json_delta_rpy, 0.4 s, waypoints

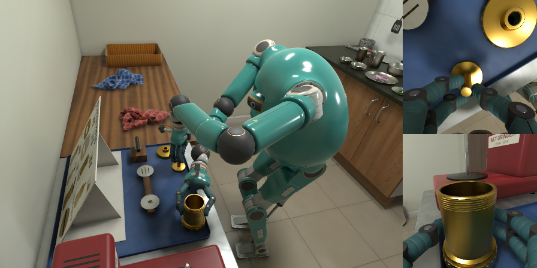R 416 426 57, 13 98 -16, 99 -13 1, 57, tips 0 -39 145, 12 35 146, -12 35 146. L 462 181 59, -2 -1 -100, -42 -91 1, 4, tips 0 10 146, 12 -15 147, -12 -7 147. Camera 463 943 737, -8 -80 -59, -100 5 7

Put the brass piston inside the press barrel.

{"right": {"position": {"x": -0.1, "y": -0.3, "z": 0.1}, "grip": 0.33, "thumb": {"thumb_x": 0.0, "thumb_y": 26.0, "thumb_z": -6.5}, "index": {"index_x": 0.0, "index_y": -22.7, "index_z": -5.0}, "middle": {"middle_x": 0.0, "middle_y": -21.7, "middle_z": -5.0}}, "left": {"position": {"x": 0.1, "y": -0.1, "z": 17.9}, "grip": 0.00, "thumb": {"thumb_x": 0.0, "thumb_y": -8.5, "thumb_z": -3.4}, "index": {"index_x": 0.0, "index_y": 8.7, "index_z": -2.5}, "middle": {"middle_x": 0.0, "middle_y": 2.5, "middle_z": -2.1}}}
